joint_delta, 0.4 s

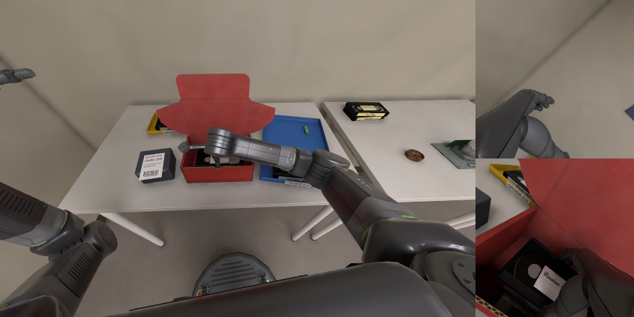R joints 61 16 -71 101 26 -95 73, 487 1 54, 0 0 -100, 100 -5 0, 96, tips 15 -3 125, 21 112 120, 4 110 124, -13 109 121, -28 104 103. L joints 38 20 27 135 23 -85 84, 466 379 423, 89 -45 -1, -45 -89 -5, 96, tips 15 12 123, 21 -106 124, 4 -106 125, -13 -107 122, -28 -104 102. Torso joints 314. Base. Head -9 49. Camera 81 -10 550, 62 -10 -78, -15 -99 1

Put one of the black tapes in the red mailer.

R487501490485485523502489t500505501i500498501m500499501r500499501l500501500 L499499500499500501499500
